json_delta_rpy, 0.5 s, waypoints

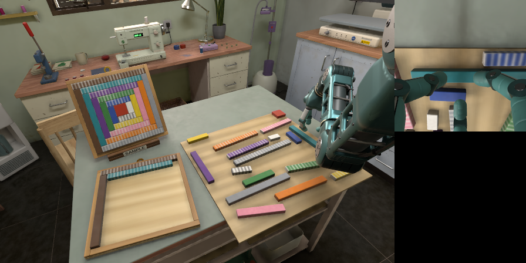R 326 -418 72, 0 -1 -100, -69 72 0, 40, tips 0 -28 153, 25 14 153, -25 14 153. Base. Camera 73 330 583, 64 -48 -60, -64 -76 -7

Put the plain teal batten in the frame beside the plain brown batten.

{"arm": {"position": {"x": -1.1, "y": -2.2, "z": -49.4}, "rotation": {"roll": 0.5, "pitch": -0.1, "yaw": 0.0}, "thumb": {"thumb_x": 0.0, "thumb_y": -0.1, "thumb_z": 0.0}, "index": {"index_x": 0.2, "index_y": -0.1, "index_z": -0.1}, "middle": {"middle_x": -0.2, "middle_y": -0.1, "middle_z": -0.1}}, "base": {"forward": 0.1, "left": 0.0, "turn_left": 0.0}}
